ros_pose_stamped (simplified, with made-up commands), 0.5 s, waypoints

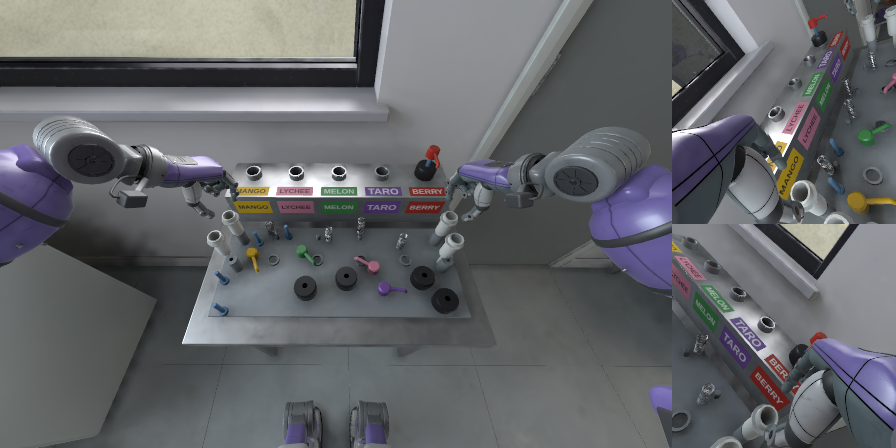R 474 -258 161, 2 1 -100, 94 34 2, 26, tips 15 18 124, 15 75 125, 6 44 74, -10 40 66. L 476 242 162, 1 -1 -100, -76 65 -1, 27, tips 15 -18 125, 15 -75 126, 6 -43 74, -10 -40 66. Base. Head 0 55. Camera 157 0 546, 57 0 -82, 0 -100 0
right_pose: {position: {x: 0.4738, y: -0.2579, z: 0.1615}, orientation: {x: 0.576, y: 0.818, z: 0.009, w: 0.003}}
right_gripper: {position: 0.0263}
right_thumb: {thumb_x: 0.0154, thumb_y: 0.0180, thumb_z: 0.1245}
right_index: {index_x: 0.0153, index_y: 0.0752, index_z: 0.1255}
right_middle: {middle_x: 0.0062, middle_y: 0.0435, middle_z: 0.0743}
right_ring: {ring_x: -0.0102, ring_y: 0.0399, ring_z: 0.0657}
left_pose: {position: {x: 0.4762, y: 0.2421, z: 0.1619}, orientation: {x: -0.420, y: 0.907, z: -0.006, w: 0.004}}
left_gripper: {position: 0.0265}
left_thumb: {thumb_x: 0.0154, thumb_y: -0.0177, thumb_z: 0.1245}
left_index: {index_x: 0.0153, index_y: -0.0750, index_z: 0.1255}
left_middle: {middle_x: 0.0061, middle_y: -0.0434, middle_z: 0.0743}
left_ring: {ring_x: -0.0102, ring_y: -0.0400, ring_z: 0.0661}
base: {forward: 0.0000, left: 0.0000, turn_left: 0.000}
head: {pan: 0.001, tilt: 0.961}

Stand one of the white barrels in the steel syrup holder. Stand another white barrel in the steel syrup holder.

right_pose: {position: {x: 0.4739, y: -0.2579, z: 0.1265}, orientation: {x: 0.576, y: 0.818, z: 0.009, w: 0.003}}
right_gripper: {position: 0.0257}
right_thumb: {thumb_x: 0.0153, thumb_y: 0.0183, thumb_z: 0.1245}
right_index: {index_x: 0.0152, index_y: 0.0748, index_z: 0.1256}
right_middle: {middle_x: 0.0062, middle_y: 0.0439, middle_z: 0.0747}
right_ring: {ring_x: -0.0102, ring_y: 0.0399, ring_z: 0.0665}
left_pose: {position: {x: 0.4765, y: 0.2423, z: 0.1269}, orientation: {x: -0.425, y: 0.905, z: -0.005, w: 0.004}}
left_gripper: {position: 0.0266}
left_thumb: {thumb_x: 0.0153, thumb_y: -0.0173, thumb_z: 0.1237}
left_index: {index_x: 0.0152, index_y: -0.0752, index_z: 0.1256}
left_middle: {middle_x: 0.0061, middle_y: -0.0435, middle_z: 0.0750}
left_ring: {ring_x: -0.0102, ring_y: -0.0400, ring_z: 0.0655}
base: {forward: 0.0001, left: -0.0002, turn_left: -0.001}
head: {pan: -0.001, tilt: 0.960}
